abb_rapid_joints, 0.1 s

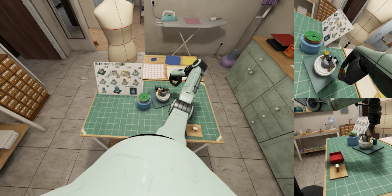R joints 26 49 51 36 -91 -72, 750 -185 1053, -1 1 -100, 64 77 0, 7, tips 19 38 148, 21 74 150, 8 54 76, -14 52 67. Torso joints 780. Camera 103 3 1750, 58 3 -81, 5 -100 0
MoveAbsJ [25.7,49.4,51.0,35.8,-90.7,-72.4], vmax, fine, tool0;
g_MoveTo 7.4;
Set_thumb [18.8,37.5,148.4];
Set_index [20.9,74.3,150.0];
Set_middle [8.4,53.8,76.0];
Set_ring [-13.7,51.6,67.3];
Set_torso [779.9];

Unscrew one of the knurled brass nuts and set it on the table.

MoveAbsJ [26.6,46.5,53.9,33.7,-86.1,-65.9], vmax, fine, tool0;
g_MoveTo 0.0;
Set_thumb [20.7,49.5,145.1];
Set_index [22.8,61.7,146.2];
Set_middle [8.3,53.8,75.9];
